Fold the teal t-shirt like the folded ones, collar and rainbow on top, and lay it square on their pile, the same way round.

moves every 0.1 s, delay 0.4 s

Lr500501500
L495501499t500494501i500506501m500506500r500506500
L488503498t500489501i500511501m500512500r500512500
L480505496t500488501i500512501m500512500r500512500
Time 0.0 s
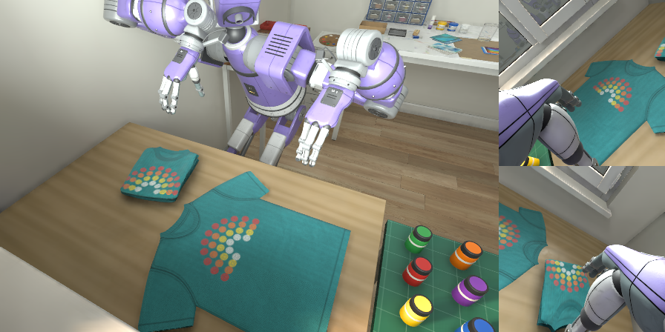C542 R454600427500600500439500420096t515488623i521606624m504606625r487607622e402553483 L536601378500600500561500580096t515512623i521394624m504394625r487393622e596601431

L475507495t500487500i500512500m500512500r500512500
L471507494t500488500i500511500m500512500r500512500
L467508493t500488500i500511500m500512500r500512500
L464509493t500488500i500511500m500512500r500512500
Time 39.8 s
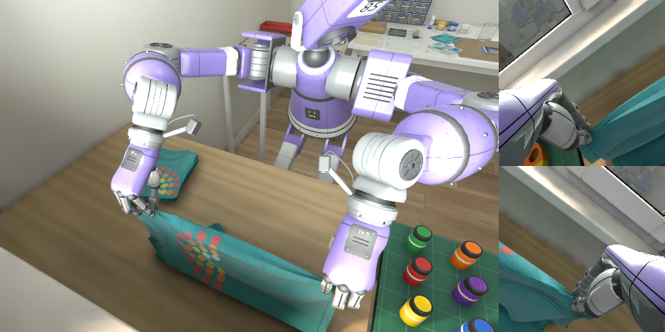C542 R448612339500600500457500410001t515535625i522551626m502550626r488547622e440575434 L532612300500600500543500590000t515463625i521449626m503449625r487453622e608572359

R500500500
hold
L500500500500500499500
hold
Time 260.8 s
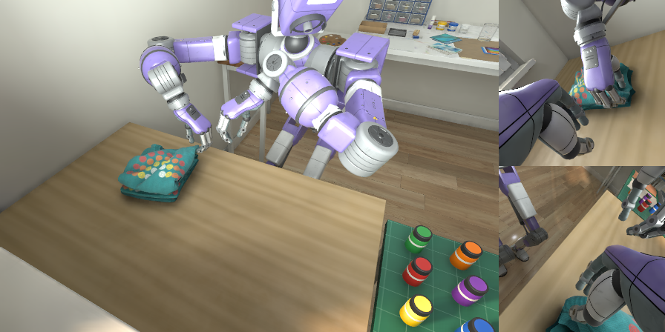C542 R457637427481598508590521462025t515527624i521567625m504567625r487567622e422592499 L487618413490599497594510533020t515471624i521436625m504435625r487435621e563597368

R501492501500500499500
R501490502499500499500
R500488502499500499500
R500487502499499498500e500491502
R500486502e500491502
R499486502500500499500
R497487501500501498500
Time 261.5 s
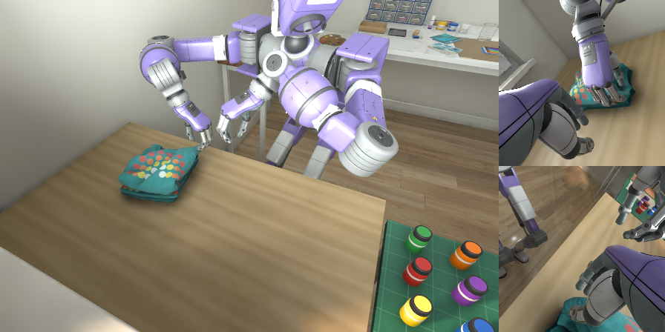C542 R457633427482598508590520462025t515527624i521567625m504567625r487567622e422590500 L487618413490599497594510533020t515471624i521436625m504435625r487435621e563597368

R495488500499502498500
R493488500499503499500
R492488501500503499500
R491489501500504499500
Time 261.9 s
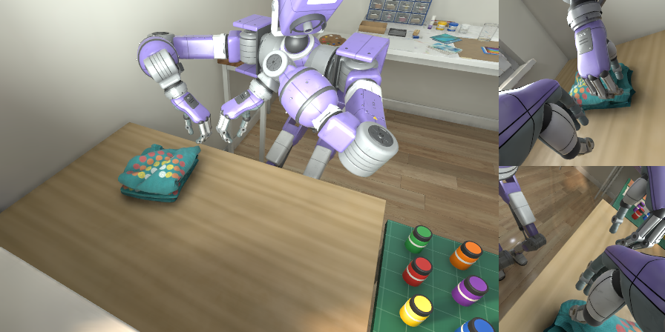C542 R457627428484598507591517462025t515527624i521567625m504567625r487567622e422587501 L487618413490599497594510533020t515471624i521436625m504435625r487435621e563596368

R490491500500504499500
R490493501500504500500
R491494500500503500500
R492495500499502500500
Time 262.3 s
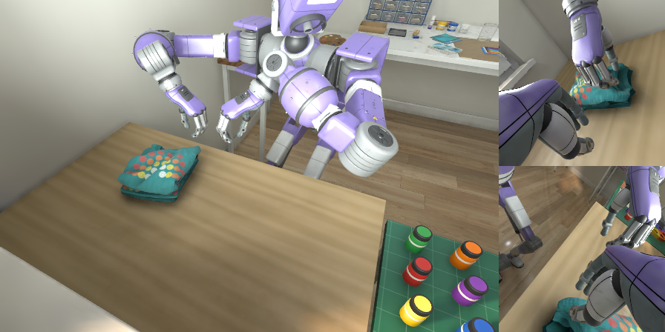C542 R454622428486599506590515459025t515527624i521567625m504567625r487567622e422586502 L487618413490599497594510533020t515471624i521436625m504435625r487435621e563596368

hold
R499499500500501500500
hold
hold
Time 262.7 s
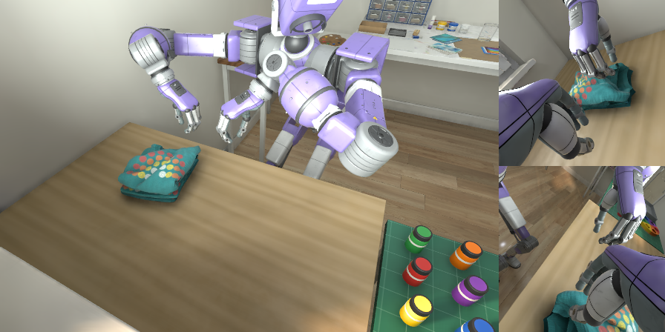C542 R450619429488599507587514454025t515527624i521567625m504567625r487567622e422586503 L487618413490599497594510533020t515471624i521436625m504435625r487435621e563596368

R496500500500501500500t500497500i500503500m500503500r500503500
R492499500500503499500r500504500
R489498500500504499500
R488498499500505500500
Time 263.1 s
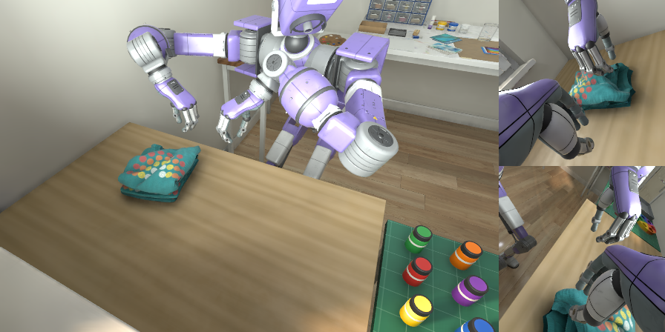C542 R449618428488599507587514452025t515527624i521567625m504567625r487567622e422585504 L487618413490599497594510533020t515471624i521436625m504435625r487435621e563596368

R487498499500505500500
R485498499499506499500
R484498499499507499500
R484498498500507499500
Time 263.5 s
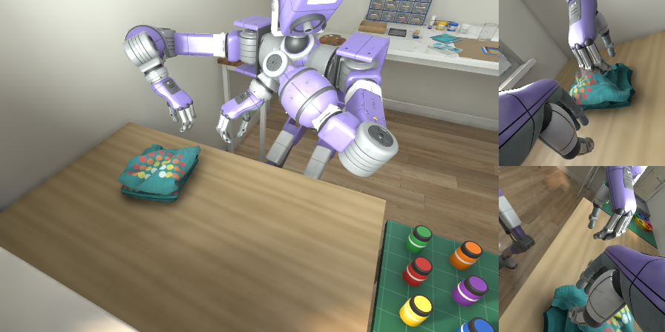C542 R446618428489599507585513448031t515524624i521570625m504570625r487571622e422585505 L487618413490599497594510533020t515471624i521436625m504435625r487435621e563596368

R482498498500507499500
R482498498499508500500
R481499498499509500500
R480499497499509499500
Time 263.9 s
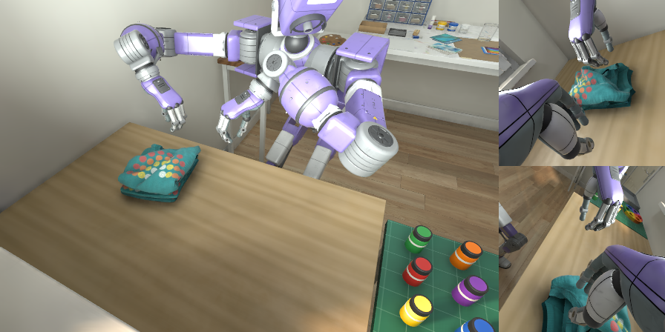C542 R439617428491599508579512440031t515524624i521570625m504570625r487571622e422586506 L487618413490599497594510533020t515471624i521436625m504435625r487435621e563596368

R480499497499509499500
R481500497498509499500e500497503
R481501496498509500500
R481500496499509500500
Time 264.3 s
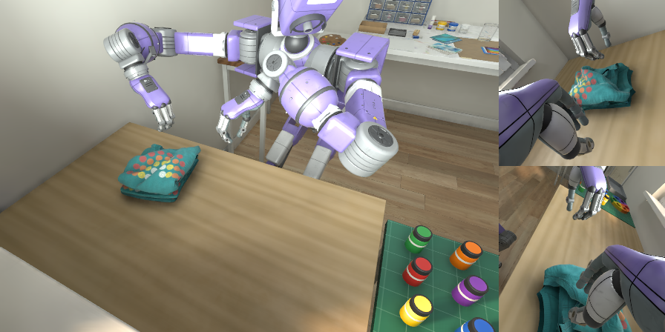C542 R431616427493599508572510431031t515524624i521570625m504570625r487571622e422586507 L487618413490599497594510533020t515471624i521436625m504435625r487435621e563596368

R482500496499510499500
R481501496498510499500
R481502496498510500500
R483502496498509500500
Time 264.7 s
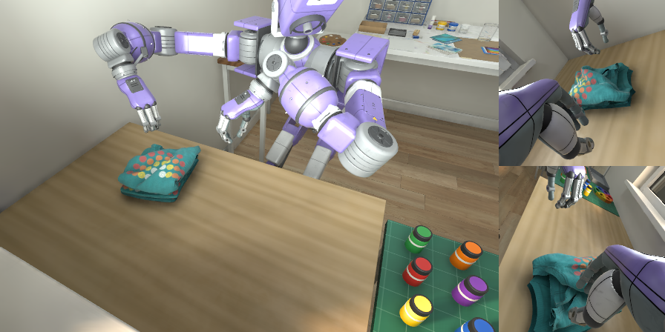C542 R423616425495600506561508421031t515524624i521570625m504570625r487571622e422585508 L487618413490599497594511533020t515471624i521436625m504435625r487435621e563597368

R484502495498509499500
R485502495499509499500
R486502496499508500500
R487502496498507500500
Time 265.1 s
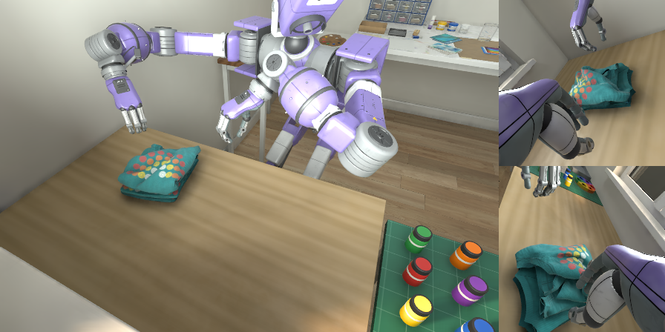C542 R416617423497600505551505414031t515524624i521570625m504570625r487571622e422586508 L487618413490599497594511533020t515471624i521436625m504435625r487435621e563597368

R488502496498507500500
R490502496499507499500
R492502497499505499500
R493502498499504500500
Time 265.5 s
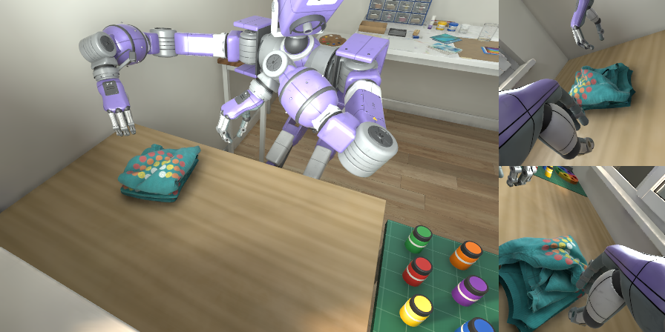C542 R408618421499600503538503407031t515524624i521570625m504570625r487571622e422586507 L487618413490599497594510533020t515471624i521436625m504435625r487435621e563597368

R496501499
hold
hold
L496500502500501499500t500503500i500497500m500497500r500497500
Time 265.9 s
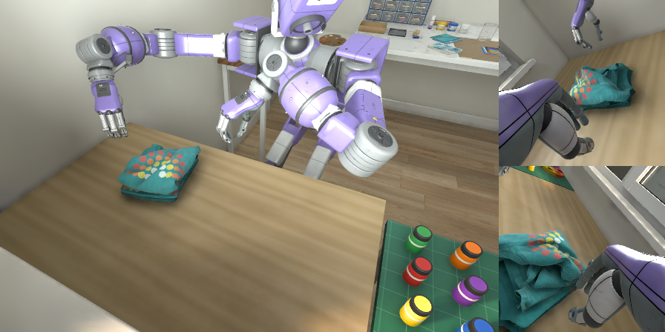C542 R404618420501600501530501405031t515524624i521570625m504570625r487571622e422587507 L487618413490599497594510533020t515471624i521436625m504435625r487435621e563597368

L492501503500502499500t500507500i500493500m500493500r500493500
R499500500 L489502505500504499500
L488502506500504499500
L486502506500504499500
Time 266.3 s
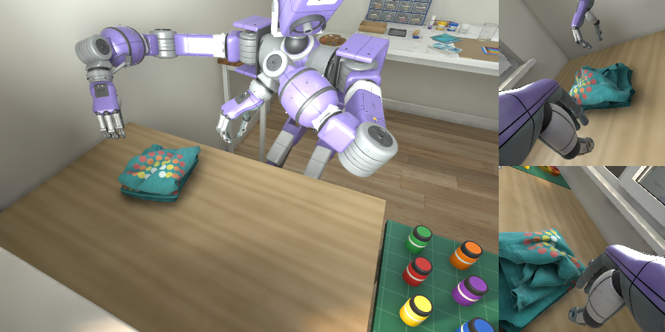C542 R403619419500600500528500404031t515524624i521570625m504570625r487571622e422587507 L487618413490599497594510533020t515471624i521436625m504435625r487435621e563597368

L485503506499505500500
L484505507499506500500
L483506507499506499500
L481506508500506499500
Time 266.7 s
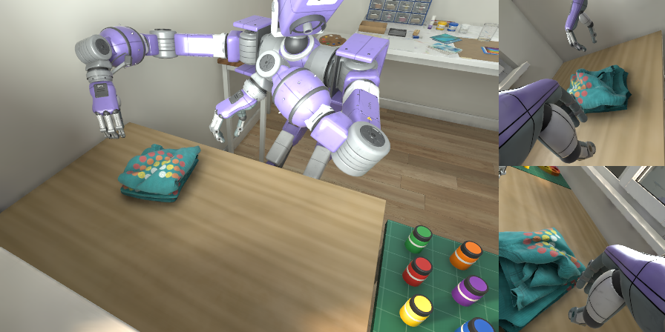C542 R403619419500600500528500404031t515524624i521570625m504570625r487571622e422587507 L483619415492600497596509528033t515477624i521429625m504429625r487428621e558597369

L481506507499505499500
L482507507499505499500
L482508507499505500500
L483509507499505500500
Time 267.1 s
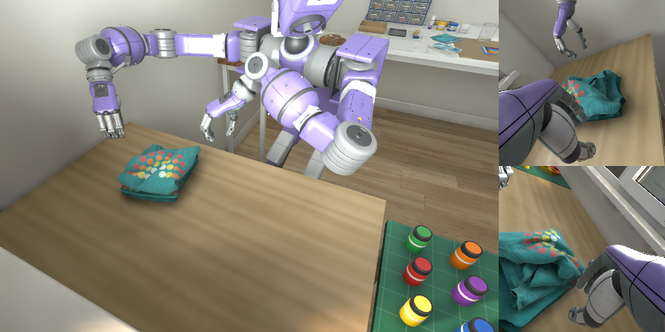C542 R403618419500600500528500404031t515524624i521570625m504570625r487571622e422587507 L475621418493600496598507519033t515477624i521429625m504428625r487428621e550598371

L484509506499504499500
L485510505499504499500
L485511505499504500500
L487511504499503500500
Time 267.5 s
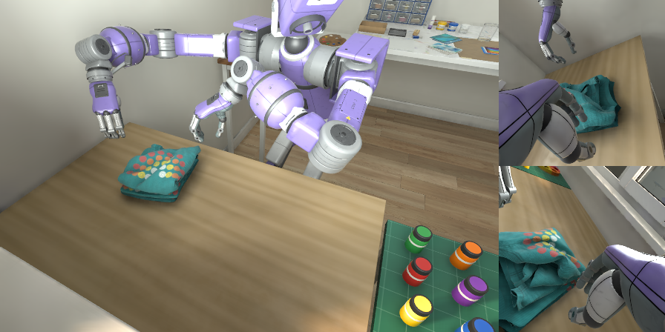C542 R403618419500600500528500404031t515524624i521570625m504570625r487571622e422587507 L467624421494600496599506511033t515477624i521429625m504428625r487428621e544600374

L488510504499502500500
L490509503499502500500e494500504
L492506503499502500500
L496503501
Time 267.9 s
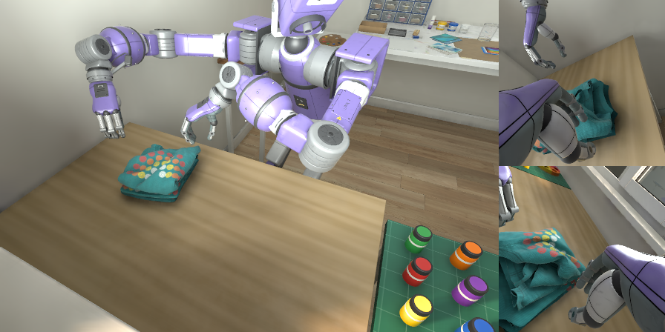C542 R403618419500600500528500404031t515524624i521570625m504570625r487571622e422587507 L461628423495600494600505506033t515477624i521429625m504428625r487428621e541601376

hold
L500500500
hold
hold
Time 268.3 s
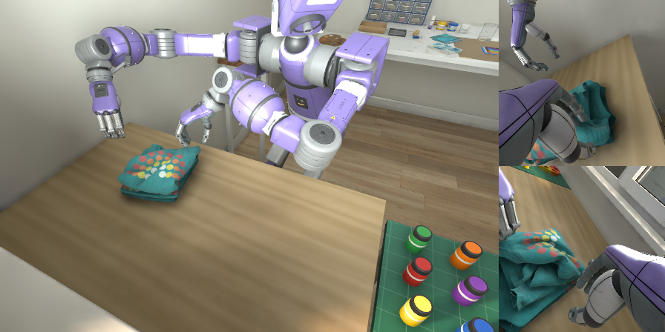C542 R403618419500600500528500404031t515524624i521570625m504570625r487571622e422587507 L456632424496600493600505502033t515477624i521429625m504428625r487428621e537602378

L500502500
L500504501499501500500
L500505501498501500500
L499506502497500500500
L499507502497500500500
L499507502497501500500
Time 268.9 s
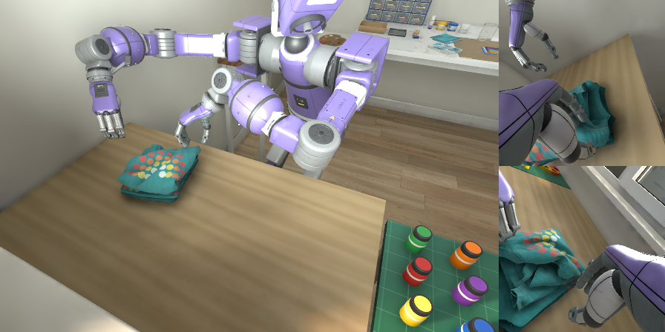C542 R403618419500600500528500404031t515524624i521570625m504570625r487571622e422587507 L456632424495600493600505502033t515477624i521429625m504428625r487428621e537602378

L499507501497501500500
L499508501497501501500
L499508502497501500500
L499508502496501500500
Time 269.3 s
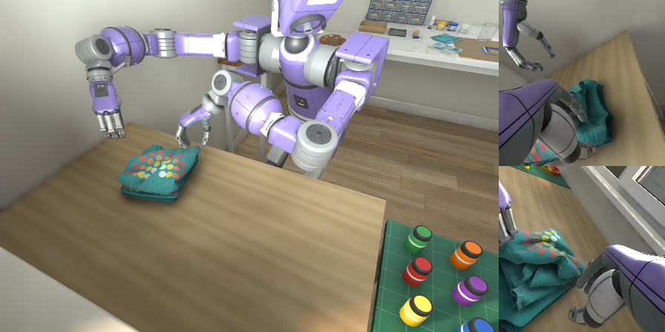C542 R403618419500600500528500404031t515524624i521570625m504570625r487571622e422587507 L456635425495599489600505501033t515477624i521429625m504428625r487428621e536603379

L499507501
L499506501497500500500
L499505501
L499504501498501500500
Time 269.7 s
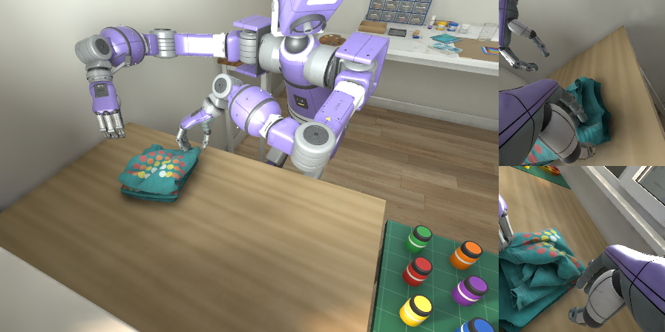C542 R403618419500600500528500404031t515524624i521570625m504570625r487571622e422587507 L455638425495599485600505499033t515477624i521429625m504428625r487428621e536604380

L500503501
hold
hold
Lm500500501
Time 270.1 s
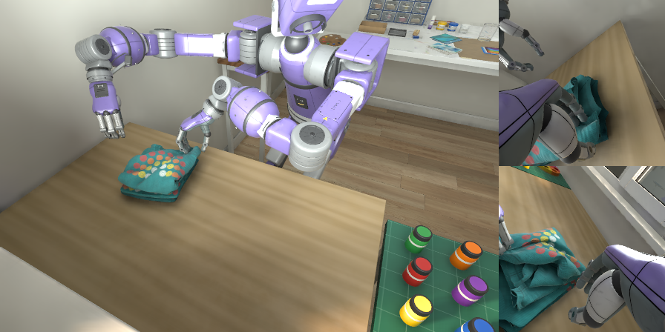C542 R403618419500600500528500404031t515524624i521570625m504570625r487571622e422587507 L455641426495598481600505499033t515477624i521429625m504428625r487428621e534605381

Lt500498500i500503500m500502500r500503500
Lt500495500i500505500m500505500r500505500
Li500505500m500505500
Lt500496500i500505500m500505500r500505500
Lt500497500i500505500m500505500r500505500
Lt500497500i500506500m500505500r500505500
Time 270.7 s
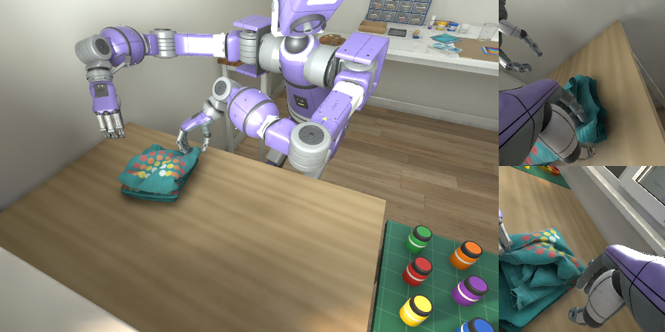C542 R403618419500600500528500404031t515524624i521570625m504570625r487571622e422587507 L455642426494598480600505498032t515477624i521430625m504429625r487430621e534605381

Lt500496500i500506500m500505500r500505500
Li500506500m500505500r500505500
Lt500496500i500507499m500505500r500505500
Lt500496500i500507499m500505500r500505500
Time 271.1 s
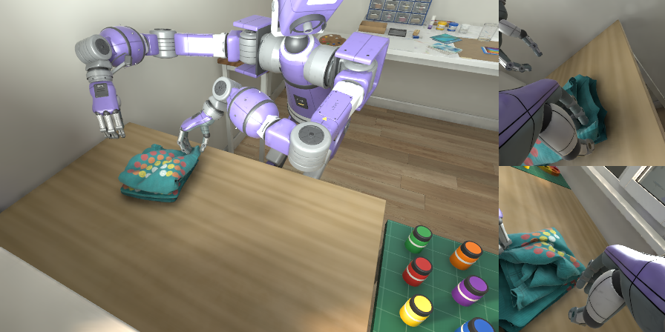C542 R403618419500600500528500404031t515524624i521570625m504570625r487571622e422587507 L455642426494598480600505498022t515472624i521435626m504435625r487435621e534605381

Lt500496500i500507499m500505500r500505500
Lt499496500i500505500m500505500r500505500
Lt499495500i500505500m500506500r500505500
Lt500495500i500506500m500506500r500505500
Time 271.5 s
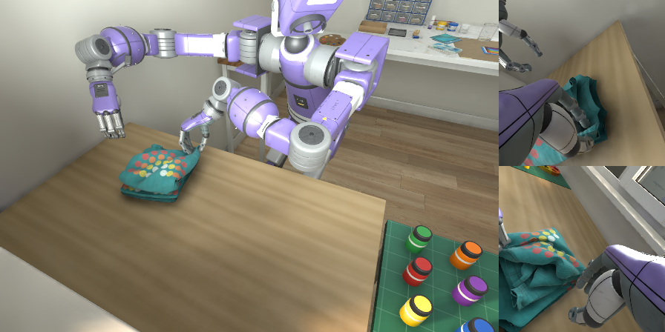C542 R403618419500600500528500404031t515524624i521570625m504570625r487571622e422587507 L455642426494598480600505498012t515468624i521441626m504441625r487441622e534605381

Lt500494499i500507498m500507499r500506500
Lt500492499m500507499
Lt501484495i499509497m501506497
Lt503469488i498515494m501509495
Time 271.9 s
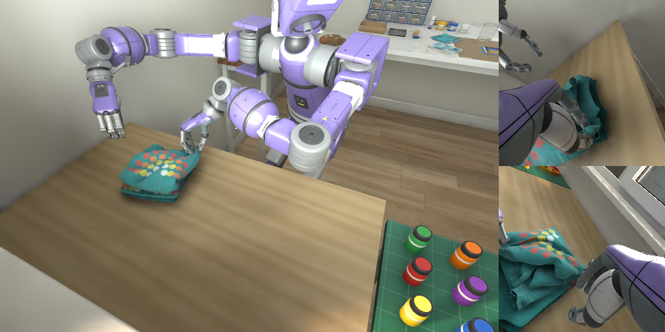C542 R403618419500600500528500404031t515524624i521570625m504570625r487571622e422587507 L455641426494598480600505498003t515465625i521447626m504447626r487448622e534605381

Lt505459480i497521489m502513492
hold
Lm502512493
hold
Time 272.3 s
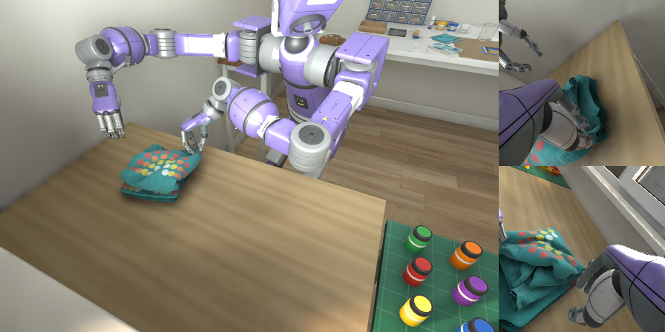C542 R403618419500600500528500404031t515524624i521570625m504570625r487571622e422587507 L455642426495598480600505498001t515466626i521451625m504450627r487453622e534605381

hold
hold
hold
hold
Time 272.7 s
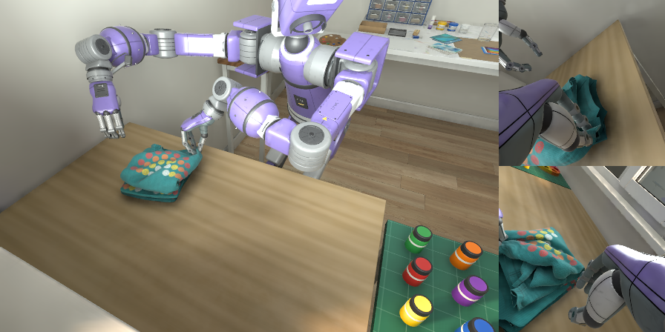C542 R403618419500600500528500404031t515524624i521570625m504570625r487571622e422587507 L455642426495598480600505498000t515464625i522450626m503450626r487453622e534605381

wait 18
L499496499500499501500
L499492498
L498489498
L498487497500500501500
L498485496
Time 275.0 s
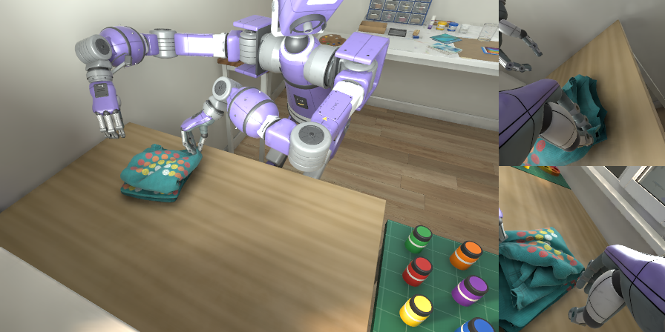C542 R403618419500600500528500404031t515524624i521570625m504570625r487571622e422587507 L455641426495598480600505498000t516464625i522450626m508450626r487453622e534605381

L497484495500500501500
L496484495500500501500e499487498
L496483494500500501500
L496482493500500501500
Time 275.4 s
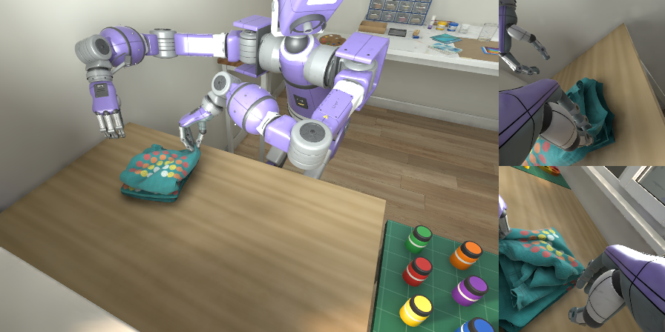C542 R403618419500600500528500404031t515524624i521570625m504570625r487571622e422587507 L454636425493598480600507499000t516464625i522450626m508450626r487453622e534603381

L496482493500500501500
L495480492499500502500
L495481491
L495480489499501501500
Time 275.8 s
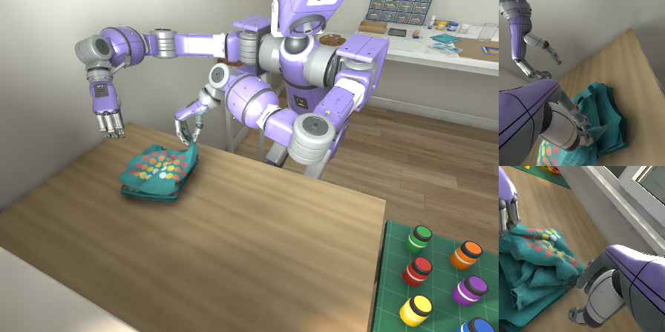C542 R403619419500600500528500404031t515524624i521570625m504570625r487571622e422587507 L452629422492598480600508499000t516464625i522450626m508450626r487453622e534598380

L495480487499501501500
L494480486499501502500
L494481486
L494483485499501501500
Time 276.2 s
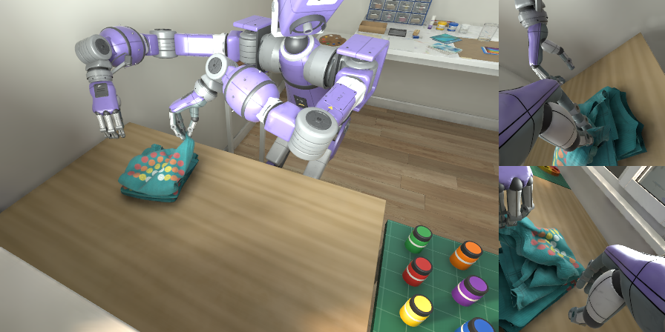C542 R403618419500600500528500404031t515524624i521570625m504570625r487571622e422587507 L450620418490597479599510498000t516464625i522450626m508450626r487453622e534593379

L494485484498501501500
L494486484498501501500
L495488484499501501500
L495490483499501501500e504493498
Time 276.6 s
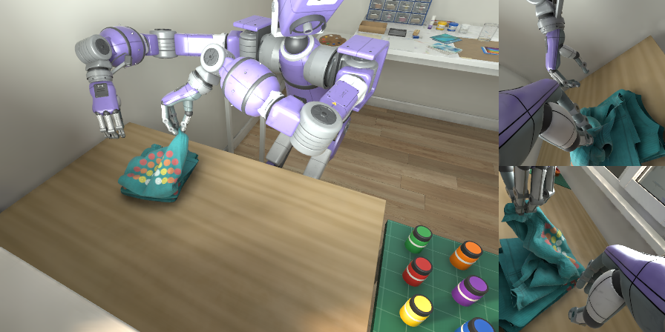C542 R403618419500600500528500404031t515524624i521570625m504570625r487571622e422587507 L448612413488597478599512497000t516464625i522450626m508450626r487453622e535590378

L495491483499501501500e504493498
L496492483499501501500
L496493483
L496493483499501501500
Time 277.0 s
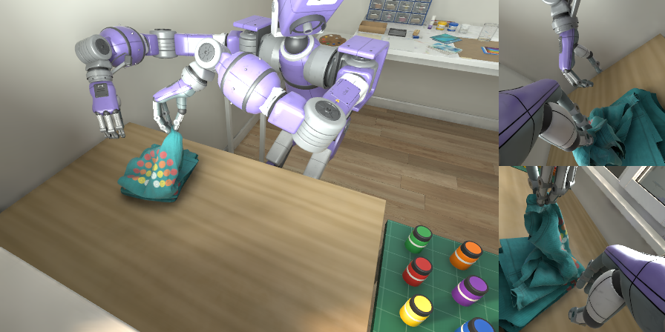C542 R403618419500600500528500404031t515524624i521570625m504570625r487571622e422587507 L445606404486596476599513495000t516464625i522450626m508450626r487453622e537586377

L497495484
L498496484499501500500
L498497486
L498497489499500501500
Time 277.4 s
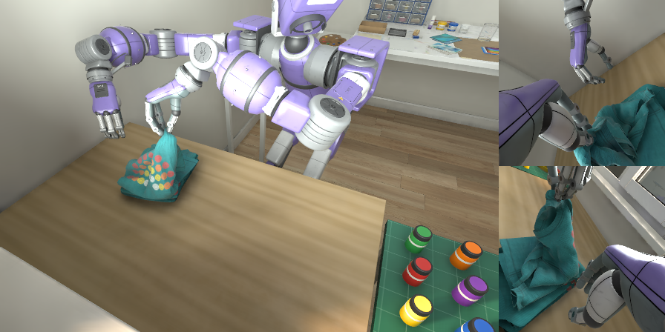C542 R403619419500600500528500404031t515524624i521570625m504570625r487571622e422587507 L443603398485596475599514494000t516464625i522450626m508450626r487453622e538585377

L498498491
L499499494
hold
hold
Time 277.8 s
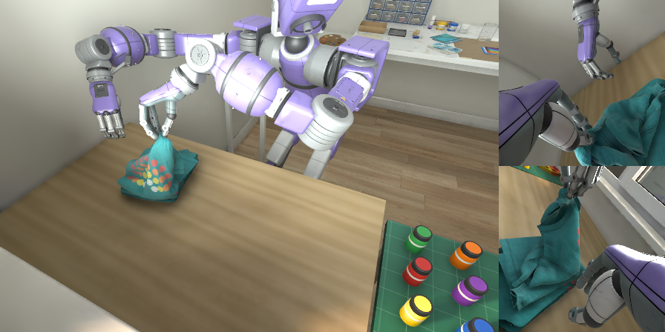C542 R403619419500600500528500404031t515524624i521570625m504570625r487571622e422587507 L442601391484595474599514492000t516464625i522450626m508450626r487453622e539585376

hold
hold
hold
hold
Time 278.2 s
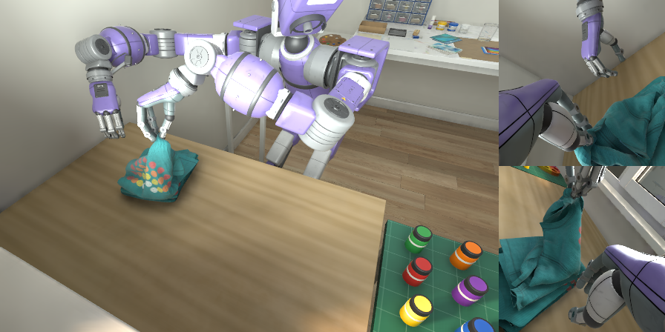C542 R403618419500600500528500404031t515524624i521570625m504570625r487571622e422587507 L442601389484595474599515492000t516464625i522450626m508450626r487453622e539585376

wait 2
R503500501498501499500
R506500501497502498500
R508500502496502498500
R509500502495502497500
R510501503494503497500
R511501503494503497500
R512500503493503496500
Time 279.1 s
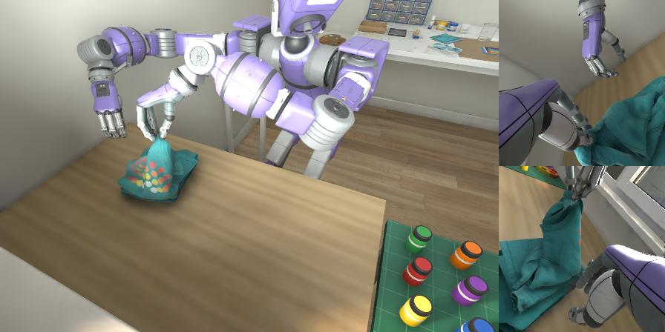C542 R405618419502600497526497404031t515524624i521570625m504570625r487571622e422588510 L442601389484595474599515492000t516464625i522450626m508450626r487453622e539585376

R513501502492503496500
R514501502492503496500
R515501502492503496500
R515501501491503496500
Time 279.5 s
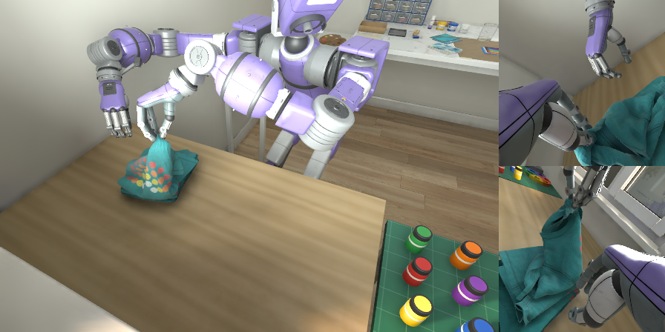C542 R409619420505599490523489403031t515524624i521570625m504570625r487571622e423589515 L442601389484595474599515492000t516464625i522450626m508450626r487453622e539585376

R515502501491503496500
R515502501491503495500
R515502500490502496500
R515502499490502496500
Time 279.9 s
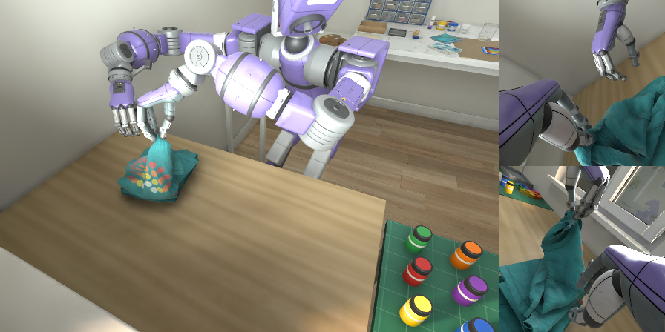C542 R416619421511596476516474405031t515524624i521570625m504570625r487571622e425591525 L442601389484595474599515492000t516464625i522450626m508450626r487453622e539585376

R515503498490502496500
R516504497490502497500
R516505497489502497500
R516506497489501497500
